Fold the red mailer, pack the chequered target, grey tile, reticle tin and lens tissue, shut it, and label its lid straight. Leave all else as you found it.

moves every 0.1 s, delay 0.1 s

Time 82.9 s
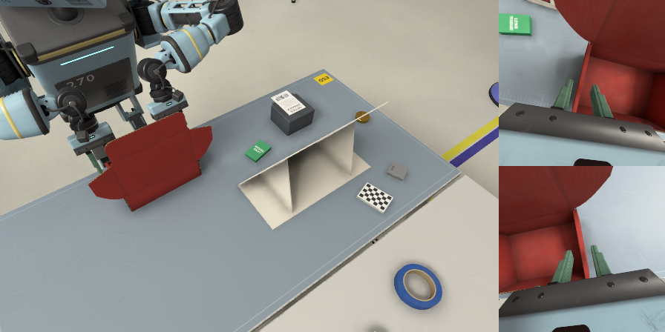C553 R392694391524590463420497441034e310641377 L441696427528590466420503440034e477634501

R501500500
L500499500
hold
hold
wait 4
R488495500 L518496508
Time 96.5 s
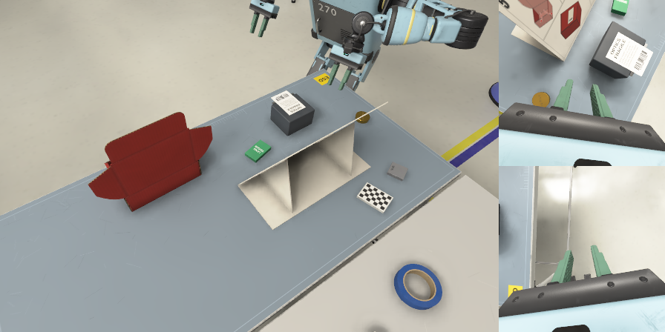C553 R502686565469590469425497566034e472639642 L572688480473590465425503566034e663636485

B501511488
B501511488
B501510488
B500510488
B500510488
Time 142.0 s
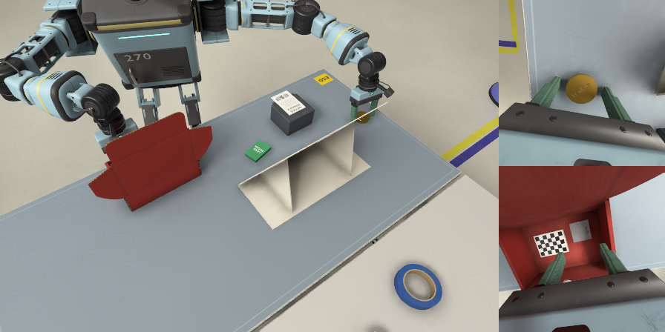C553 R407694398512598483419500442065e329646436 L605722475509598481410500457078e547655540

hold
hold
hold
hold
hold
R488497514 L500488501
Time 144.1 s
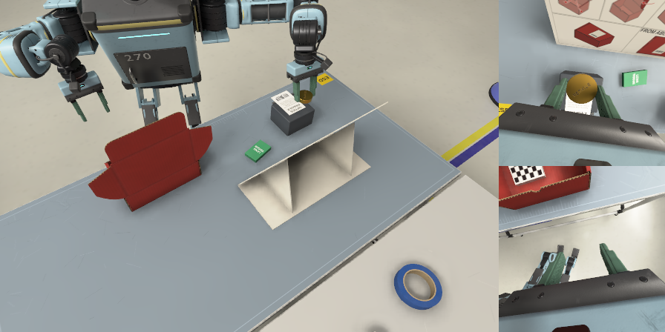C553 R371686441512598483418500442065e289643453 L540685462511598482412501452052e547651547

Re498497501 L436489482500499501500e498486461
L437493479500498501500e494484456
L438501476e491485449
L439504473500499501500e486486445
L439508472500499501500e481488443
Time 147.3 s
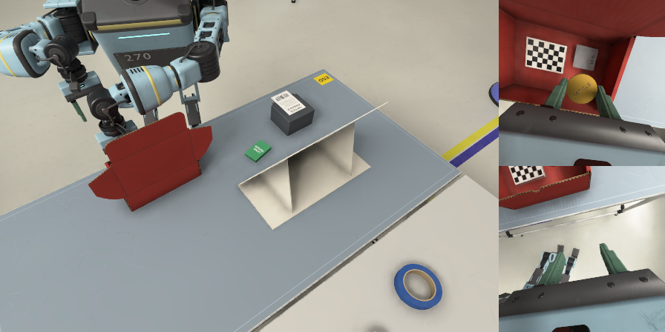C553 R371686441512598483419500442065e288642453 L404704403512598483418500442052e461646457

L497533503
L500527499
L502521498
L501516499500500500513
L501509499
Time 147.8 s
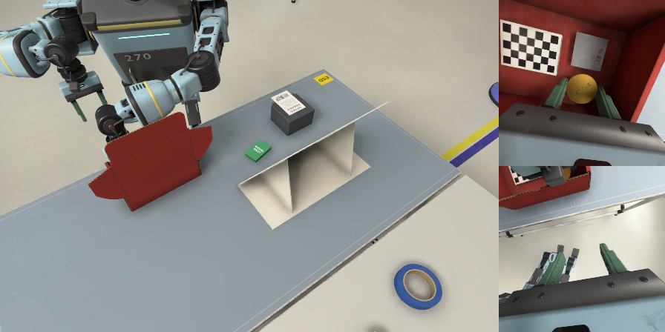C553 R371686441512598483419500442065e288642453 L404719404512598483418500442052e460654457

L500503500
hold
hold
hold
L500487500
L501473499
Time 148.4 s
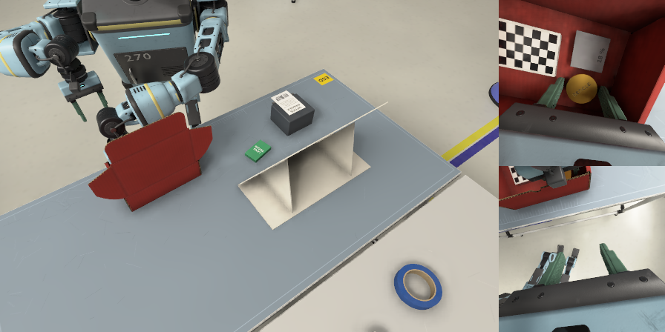C553 R371686441512598483419500442065e288642453 L404721404512598483418500442065e460656457

L502464497e501479500
L503461495e500476501
L504458494e500477502
L507461495500501500521e504481502
L520476505500507500500e525486501
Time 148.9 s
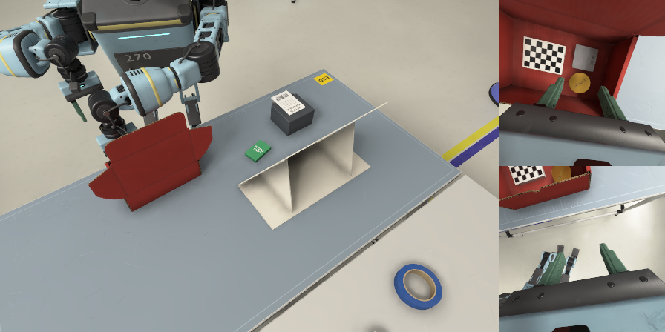C553 R371686441512598483419500442065e288642453 L405702402512598483418500442065e461645457

L534491517501513500500e549492503
L546497524501518500500e562496507
L551498528501521500500e566497513
L553497530502522500500e567498520
L553497531502522499500e563500525
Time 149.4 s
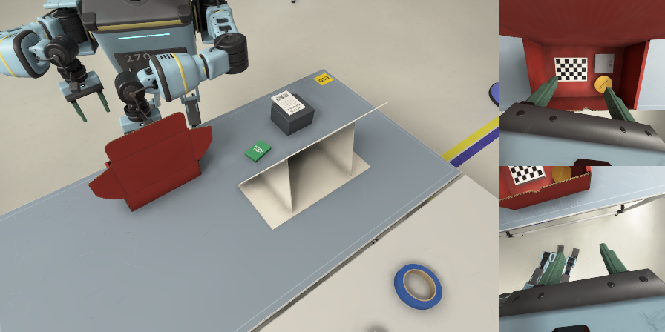C553 R371686441512598483419500442065e288643453 L424695411507598481406500466086e487640461

L554498531502523499500e560502530
L555499530502523500500e557503535
L556501527502522500500
L557503523502522499500
L559507518502523499500
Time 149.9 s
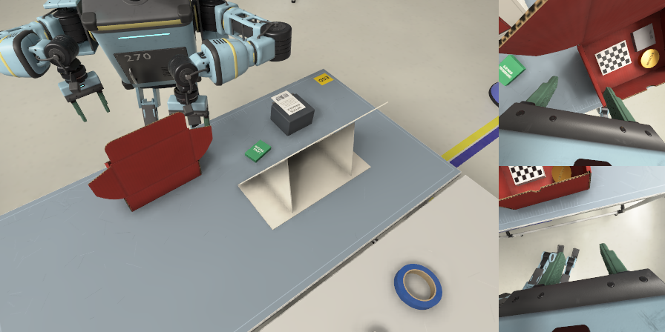C553 R371686441512598483419500442065e288642453 L451693426500598482400501503086e519642479

L560509512502522500500
L559512507502522500500e530509542
L557514504502521499500e523507537
L551513502501519499500e516507529
L545512502501517499500
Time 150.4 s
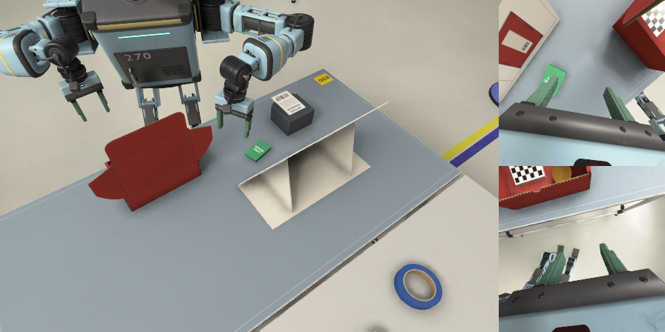C553 R371686441512598483419500442065e288642453 L486698434493599486412500548086e538647502

L537509501501514499500
L529507501501511500500
L516504501500506500500
hold
hold
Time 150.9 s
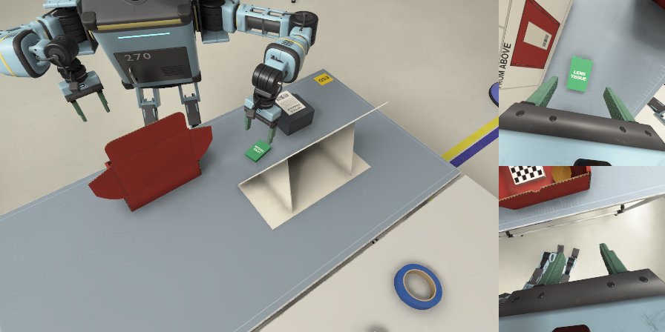C553 R371686441512598483419500442065e288642453 L504703435490599490426499567086e542651511

hold
hold
hold
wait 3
L501514498500500500490
L502529496
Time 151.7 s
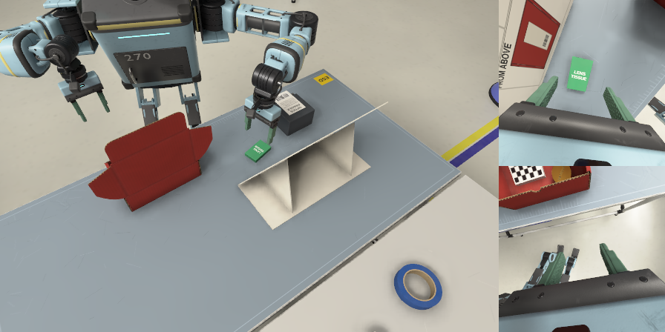C553 R371686441512598483419500442065e288642453 L504703435490599490426500567086e542651511

L502534496
L501531497500499500500
L499526498e498505495
L499520499
L500510499
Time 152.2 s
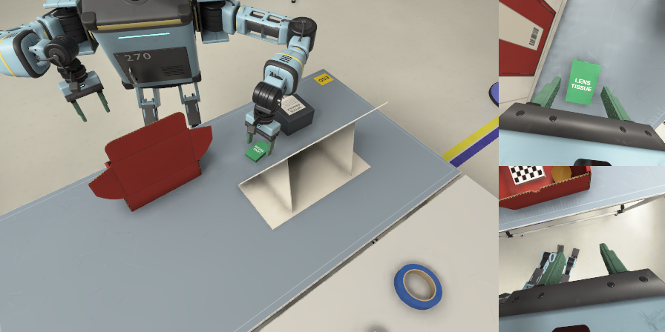C553 R371686441512598483419500442065e288642453 L504719433490599490425499566076e541655509

L500503500
hold
L500500500500500500464
hold
hold
hold
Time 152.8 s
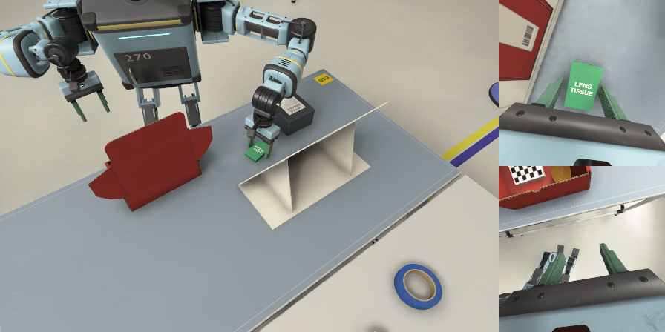C553 R371686441512598483419500442065e288642453 L504722433491599490425500566061e541656508

hold
hold
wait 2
L500489501
L501476501
L502466502
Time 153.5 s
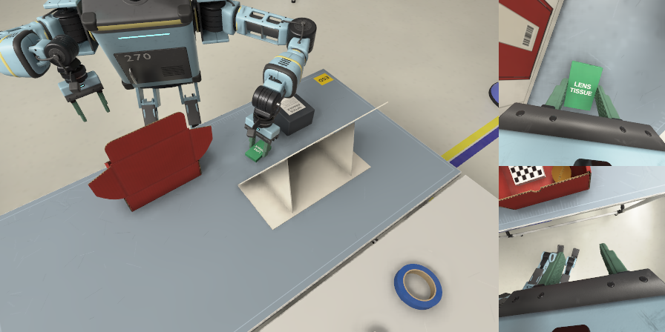C553 R371686441512598483419500442065e288642453 L504720433490599490425500566050e541656509

L502465503
L501477503
hold
hold
L501500499
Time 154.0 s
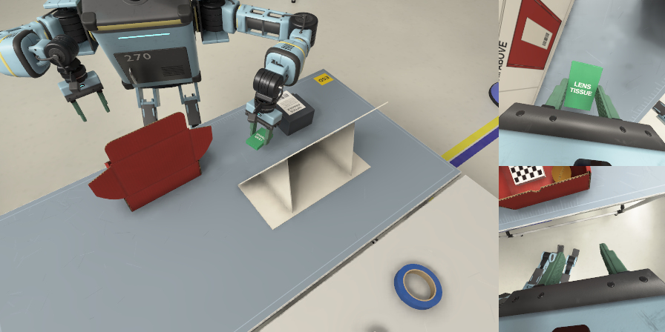C553 R371686441512598483419500442065e288642453 L505707434491599490425500566050e542652510

hold
B500498502
B500494506
L499500500 B500489511
B501484515
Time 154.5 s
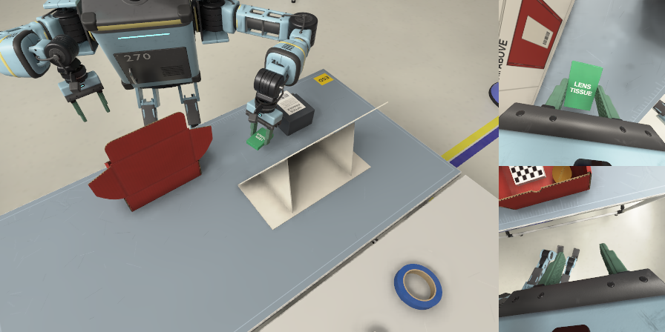C553 R371686441512598483419500441065e288642452 L505707435491599490424500566050e541652511

B501480519
B501476522
B501473525
B502470529
B502467531
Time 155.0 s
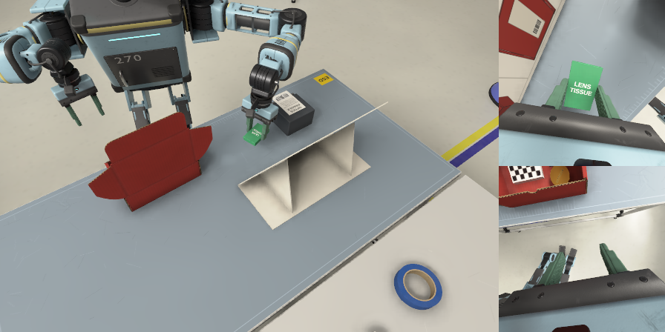C553 R367686436513598484424500435065e284642441 L501707440491599489420500560050e532652519

B502465533
B502464534
B502464535
B502464535
B502464534
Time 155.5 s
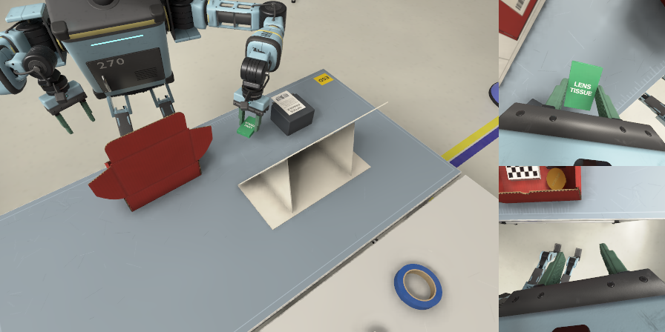C553 R363686428515598486433500426065e280642422 L495707449493599488413500549050e515652531

B502464533
B502466532
B502468531
B502471528
B501474525
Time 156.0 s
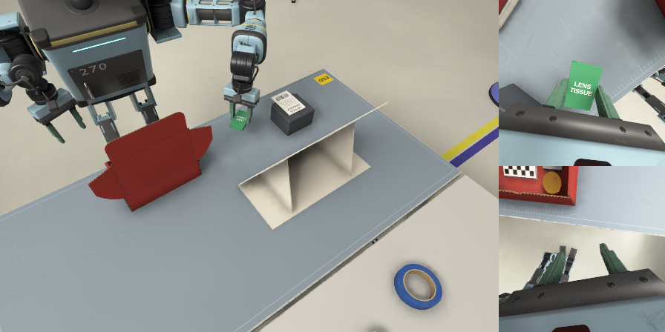C553 R359686419517598488442500418065e277642403 L487707457495599487407500537050e497652541

B501477521
B501481518
B501486514
B500490510
B500495505
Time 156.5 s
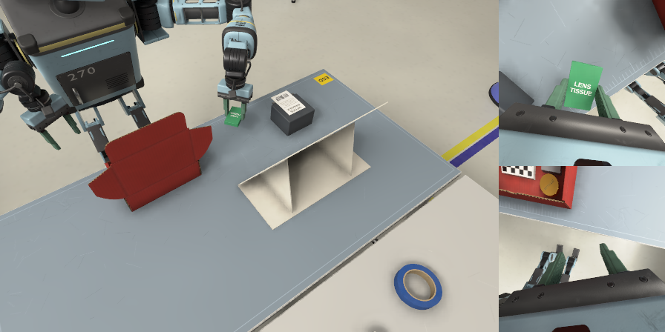C553 R357686413518598490449500414065e277642391 L483707461496599487405500530050e486652546

hold
hold
hold
hold
hold
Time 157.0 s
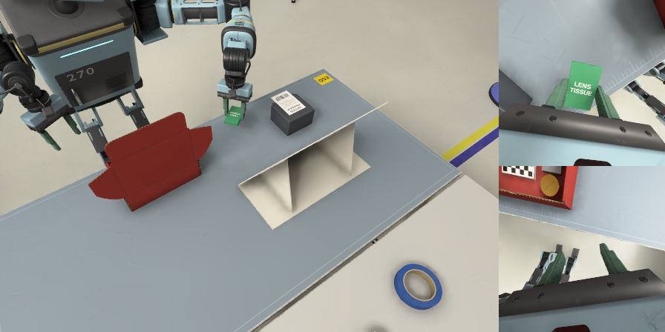C553 R358686413518598490450500414065e278642390 L482707462496599487404500529050e484652546

L484493488500492500500
L468487475500484500500
L457483465500480500500
L452481462500478500500e495487453
L451480461500477500500e491484448
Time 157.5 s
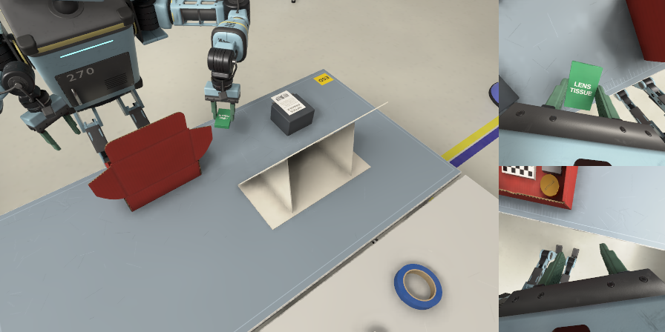C553 R357686413518598490450500414065e277642390 L471702452498599486400500510050e484650536

L451481461500476500500e487486447
L450486461500476501500e482489445
L451490460499477501500e477488446
L456498464499479500500e476494452
L461503468499481500500e475498457
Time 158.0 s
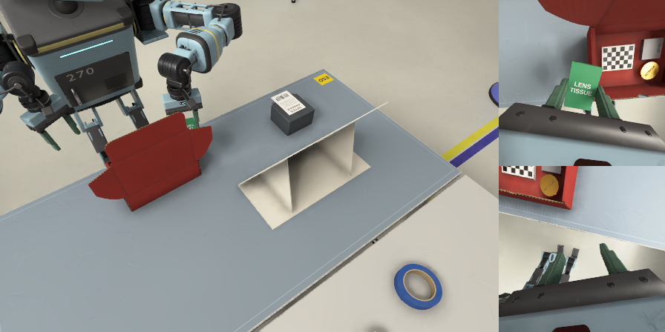C553 R357686413518598490450500414065e278642390 L444694431504599487406500466050e476643506

L468506474500485500500
L476505480500489500500
L487504489499493500500
hold
hold
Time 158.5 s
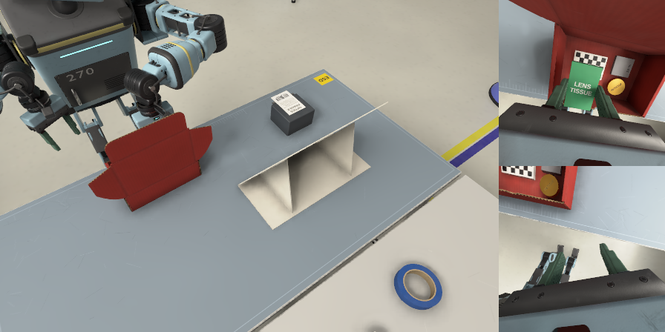C553 R357686413518598490450500414065e278642390 L429696418508599489417501444050e465643489

hold
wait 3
L500500500
hold
hold
L504518493
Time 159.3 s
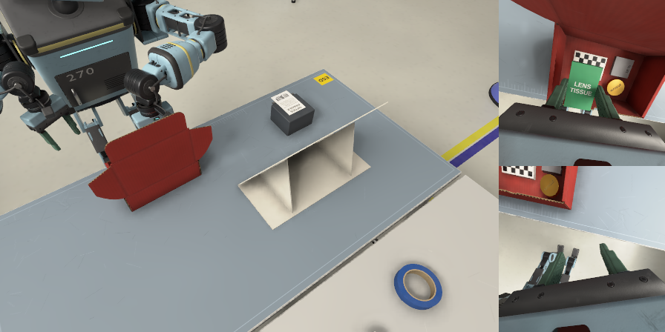C553 R357686413518598490450500414065e277642390 L428696418508599488418500443050e465643489

L508536487
L508542487
L506537489e496517494
L504530494500500500500e497512496
L502522497500499500513
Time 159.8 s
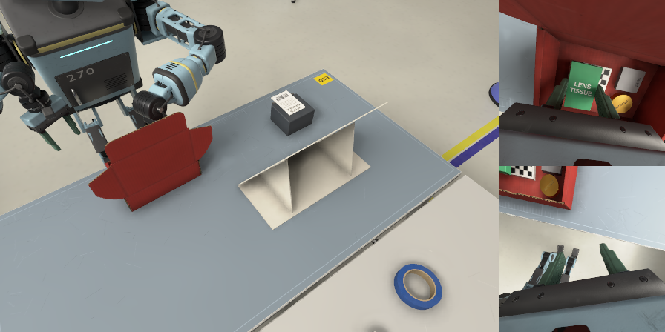C553 R358686413518598490450500414065e277642390 L431712412508599489418500443050e464651486

L501512499
hold
hold
hold
hold
R511489489500492498475 L500488500
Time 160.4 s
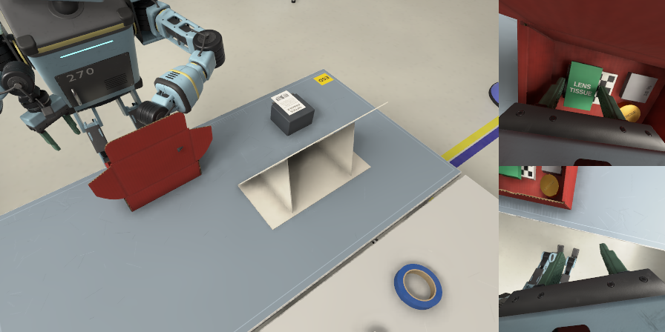C553 R357686413518598490450500414065e277642390 L432718412508599489419500442063e463654486

R522476478500484495500 L499475502
R529469471501479493500 L496467505
R533466468501477492500 L494465509
R535463466501476492500 L492463511e503479506
R535463466500475492500 L494465513500503500477e504479508
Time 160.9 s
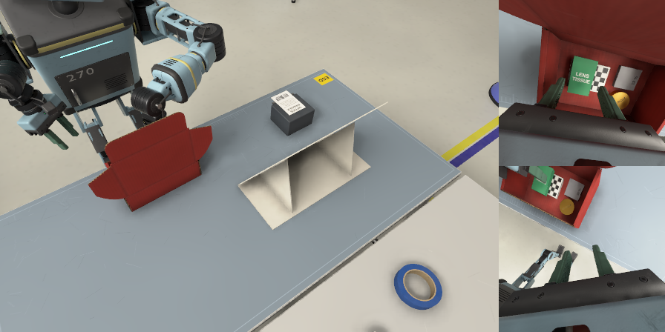C553 R369673401529596498477505403040e281642389 L430705414508599489419500442063e464648487

R535464466500475491500 L507471513497513501500e514487520
R536465466500475491500 L523478513494523502500e523495532
R536468470500476492500 L530481513493527502500
R536471474500478493500 L530481512493527501500
R534476479500481493500 L529481511494527501500
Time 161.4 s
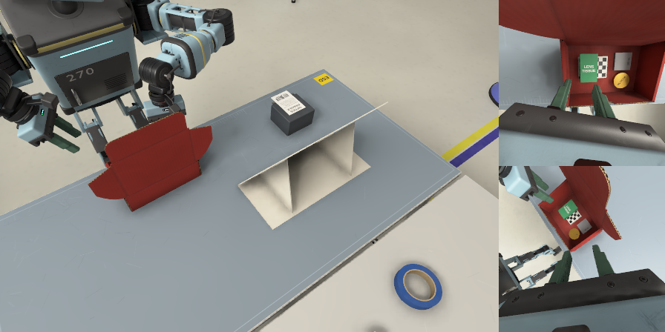C553 R389653383541590516525506403040e299638388 L437690421502598479405495468040e473642500

R533480483500483494500 L529481512494528501500
R531485487500485495500 L530480512493529502500
R529489491500487496500 L533479512492530502500
R521493494499491497500 L533478509492530501500e507501521
R510498498 L533477504492531501500e503499510
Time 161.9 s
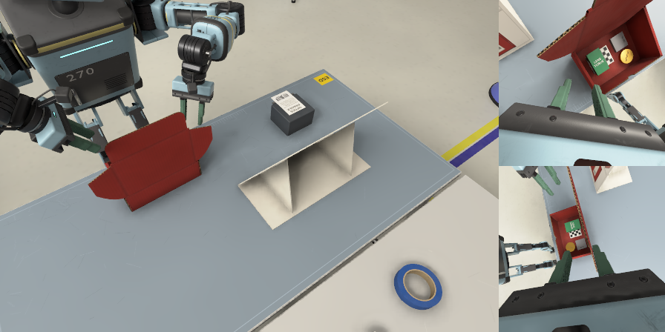C553 R406642374543585531555503417040e326632395 L454679428485594470403491523040e480645517

L529477494492531501500e498497493
L524479483492530501500
L518483476493528501500
R500501499 L512488475495524501500
L506492480496516500500
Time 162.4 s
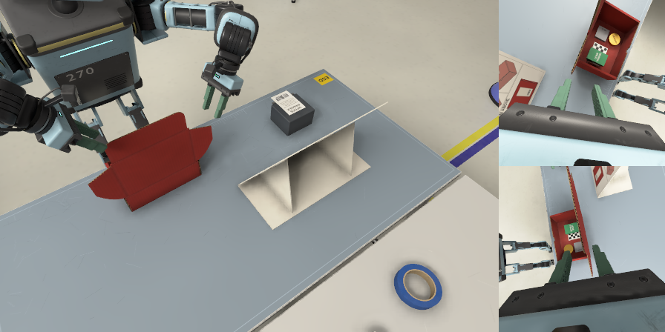C553 R409642374543585531558501418040e330630397 L469667423464589470431496572040e478643511

L501497490498507500500
hold
hold
hold
hold
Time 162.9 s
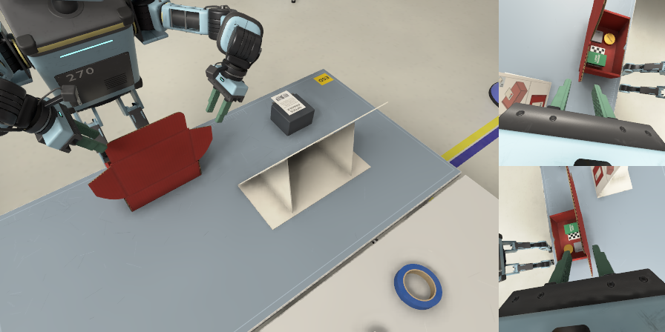C553 R409641374543585531558501418040e330630397 L470665418459587473442498582040e474642503

L500500500
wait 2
R508514505500500500490
R516527509
R517530509e500515497
R513523507
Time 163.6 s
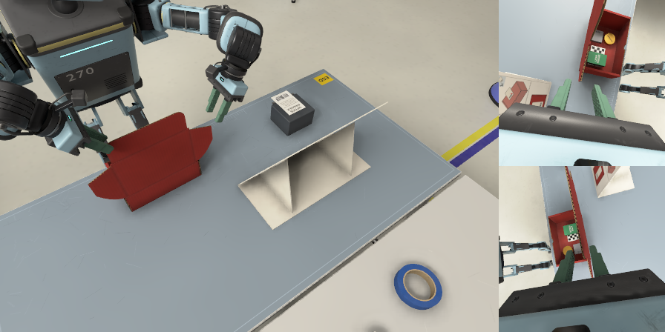C553 R412647376543585531558501418030e330634396 L470665418460587473442498581040e474642503

R506512504
R502504501
R500500500
R500500500501500500470
hold
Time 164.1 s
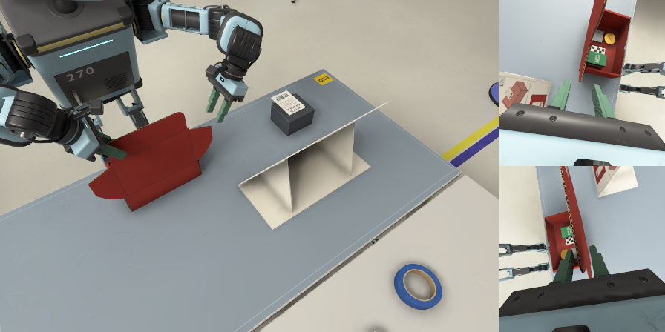C553 R416654377543585531558501418030e331637395 L470665418460587473442498582040e474642503

hold
hold
hold
hold
R499502501494500496500
R498504503488500492500
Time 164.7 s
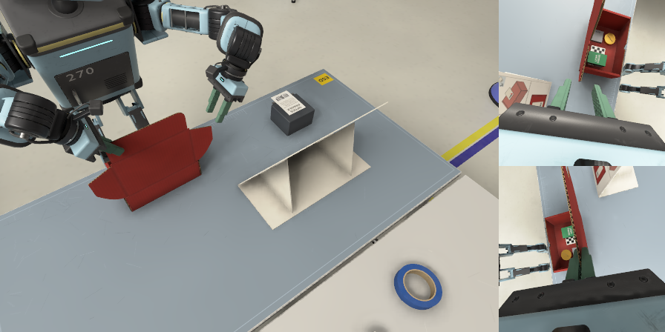C553 R416654377543585532557502418002e331637395 L470665418460587473442498582040e474642503

R496504504483500488500
R496505504480500486500
R496506504478501485500
R496507504475500482500e454511492
R495508505472500481500e455514494
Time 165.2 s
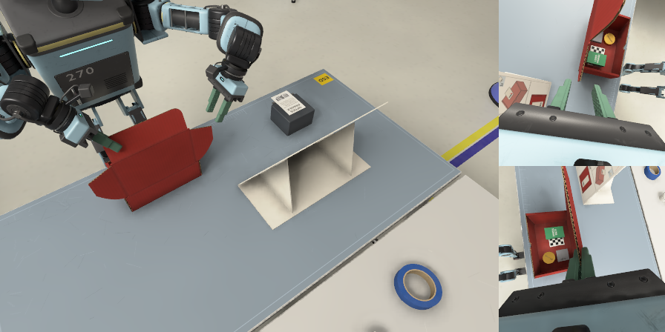C553 R414655380561579505553463423002e311643388 L470665418460587473442498582040e474642503

R495509506472500481500e461513497
R497510504474500482500e469515499
R498510503476499483500e475522500
R498510504476499484500e482532501
R499510504477499484500e489545503
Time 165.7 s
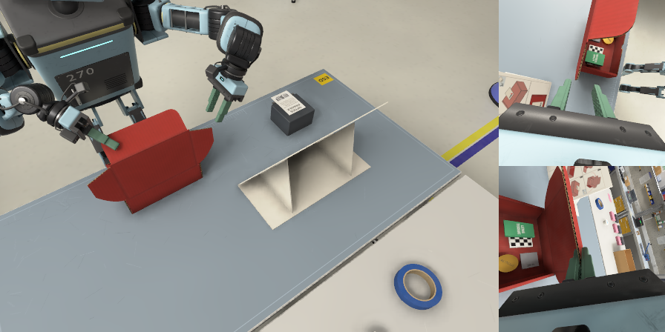C553 R411658383584546471530416455002e292651387 L470665418460587473442498582040e474642503

R500510502478499485500e493557507
R500510501478499484500e494562512
R499510501480499486500
R499508500486500490500
R500504499
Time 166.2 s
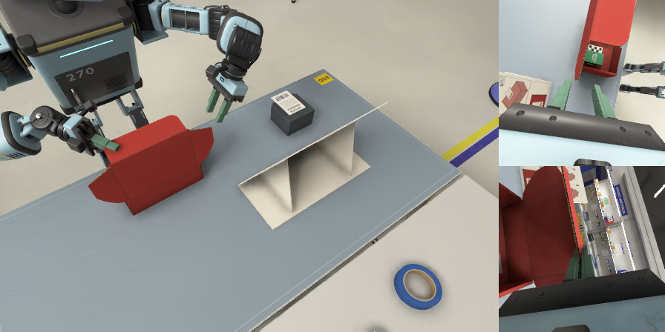C553 R411663385592503461502400497002e287679391 L470665418460587473442498581040e474642503

R502499498508500505500
R502496497519500512500
R502495498523500515500
R502494497523500516500
R503494496524500516500
